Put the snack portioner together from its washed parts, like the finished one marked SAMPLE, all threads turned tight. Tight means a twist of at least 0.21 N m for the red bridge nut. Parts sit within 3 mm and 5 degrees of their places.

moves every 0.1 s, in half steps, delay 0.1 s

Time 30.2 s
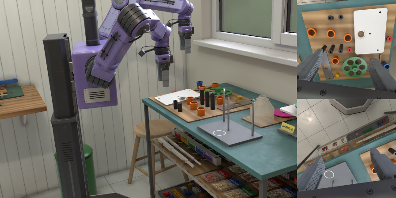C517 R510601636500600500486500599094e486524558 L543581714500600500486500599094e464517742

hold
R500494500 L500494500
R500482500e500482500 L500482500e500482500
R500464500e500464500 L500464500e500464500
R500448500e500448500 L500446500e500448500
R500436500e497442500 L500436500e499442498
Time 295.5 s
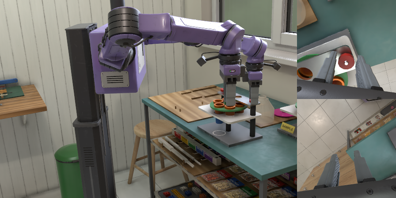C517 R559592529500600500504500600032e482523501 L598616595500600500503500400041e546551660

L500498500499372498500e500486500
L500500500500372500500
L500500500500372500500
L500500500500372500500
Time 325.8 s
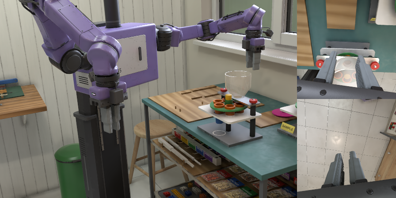C517 R468592486500600500572500569016e413494533 L610592631499600500534500406040e569553702

L584564548500450497500
L584564548500452497500
L584564548499452498500
L582566549500450500500
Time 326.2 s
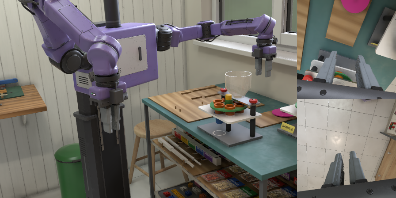C517 R468592486500600500572500569016e413494533 L624602639499600500559500419040e569554701

L582566549502450499500
L584564548500450497500
L583564546500450497500
L583564546500452497500
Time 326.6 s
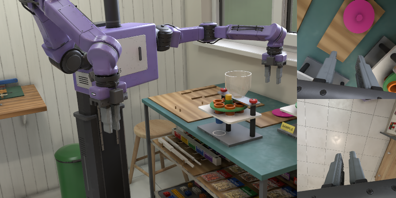C517 R468592486500600500572500569016e413494533 L638614647499600500580501440040e572557697

L576564544502452499500e522528455
L566568536500456497500e522532455
L546588526499470498500e515538459
L529608516499484498500
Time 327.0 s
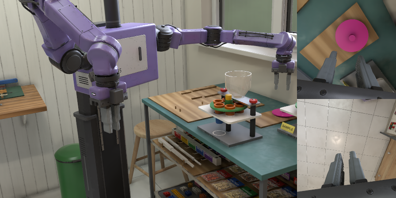C517 R468592486500600500572500569016e413494533 L650625654500600500593501463040e576562690

L516606508
L507588503
L502554499
hold
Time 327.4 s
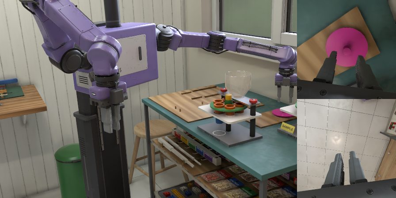C517 R468592486500600500572500569016e414494533 L653642656500600500595500467040e577567685

hold
hold
hold
hold
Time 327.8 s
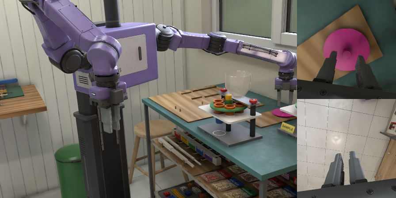C517 R468592486500600500572500569016e414494533 L653643656500600500594500467040e577567685

L500500500
L500502500
L500516500
L500532500
L500542500
L500542500
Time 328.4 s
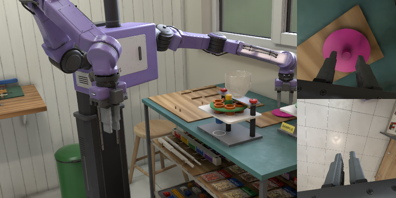C517 R468592486500600500572500569016e414494533 L653646656500600500594500467040e577569683

L500528500
L500514500
hold
L500500500500500500460
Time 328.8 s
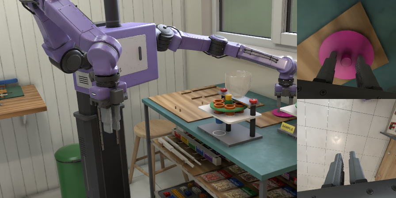C517 R468592486500600500572500569016e414494533 L653651656500600500595500467040e577570681

hold
L500500500
hold
hold
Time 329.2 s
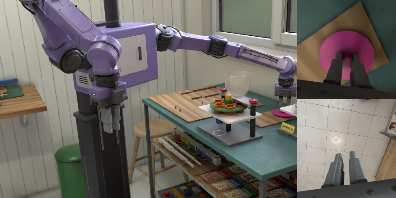C517 R468592486500600500572500569016e414494533 L653651656500600500595500467020e577570681

hold
L500474500
L500446500
L500410500
L496386498
L485372493
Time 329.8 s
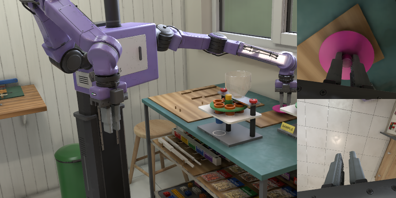C517 R468592486500600500572500569016e414494533 L653642656500600500595500467020e577565686

L471370484e486464545
L450382472
L432392460
L419400453
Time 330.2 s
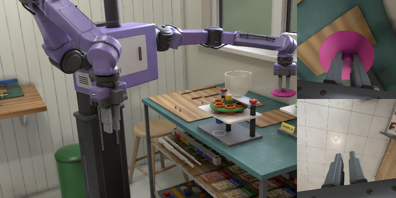C517 R468592486500600500572500569016e413495533 L648621653501600500595499467020e573559694

L411404448
L408408448
L410410447
L410410447
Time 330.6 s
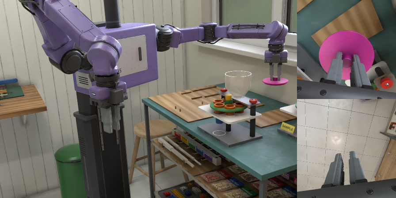C517 R468592486500600500572500569016e413495533 L633604644501600500595499467020e570555700

L410410447
L407412446
L403418444
L397434439
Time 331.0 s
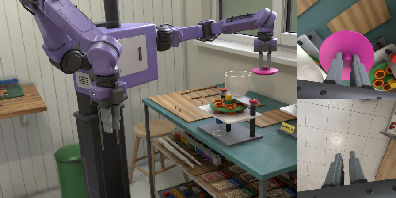C517 R468592486500600500572500569016e413495533 L618590636501600500595499467020e569553701

L390452437
L385476433
L388498433
L405514443
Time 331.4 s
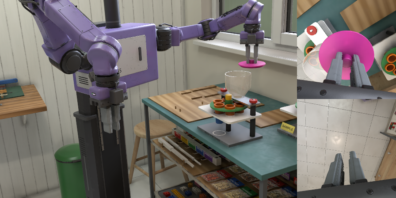C517 R468592486500600500572500569016e413495533 L600582625501600500595499467020e571552699

L427522457
L454518474
hold
hold
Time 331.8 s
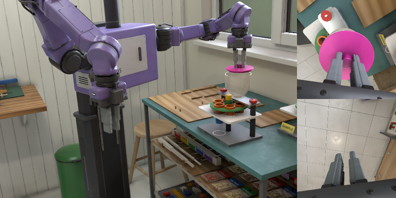C517 R468592486500600500572500569016e413495533 L589585618500600500595500467020e572552697

hold
hold
L500502500
L499506498
L497510500
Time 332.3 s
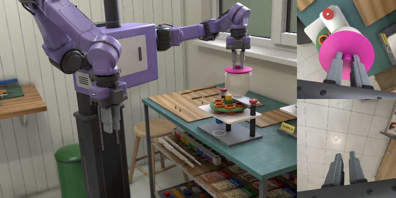C517 R468592486500600500572500569016e413495533 L588585618500600500595500467020e572552697

L497512500
L498514501
L500514500
L500514500
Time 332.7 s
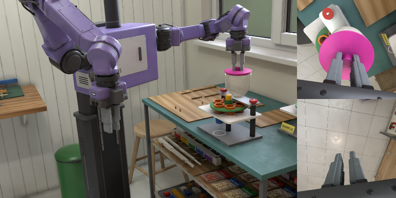C517 R468592486500600500572500569016e413495533 L588588618500600500594500467020e572553698

L500512500500500500514
hold
hold
hold
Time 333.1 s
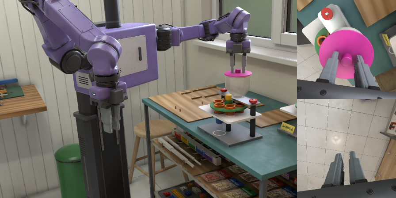C517 R468592486500600500572500569016e413495533 L588589618500600500595500467034e571553698

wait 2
L498480501
L502460506500500500526
L517444527
L533444553
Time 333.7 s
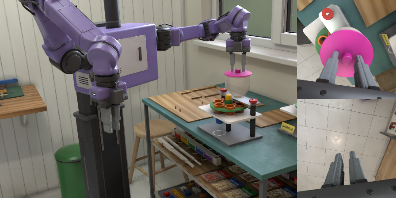C517 R468592486500600500572500569016e413495533 L588586618500600500594500467049e571552698

L547458579
L556472595
L561484604
L562492606
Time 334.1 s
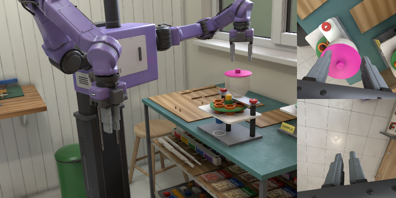C517 R468592486500600500572500569016e413495533 L596579631500600499594500467060e565552706

L559504603
L558514597
L547522579
L536522560
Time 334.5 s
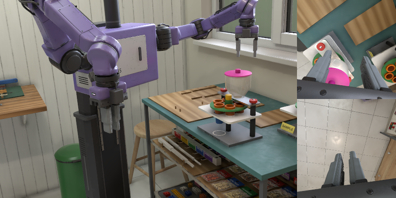C517 R468592486500600500572500569016e413495533 L606579648500600499594500467060e559553713

L520516535
hold
L502502503
hold
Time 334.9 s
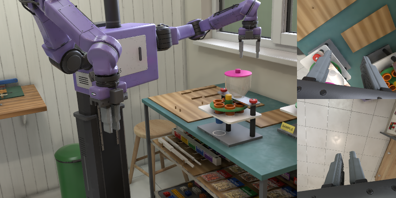C517 R468592486500600500572500569016e413495533 L610582654500600500594500467060e557553715

hold
hold
hold
hold
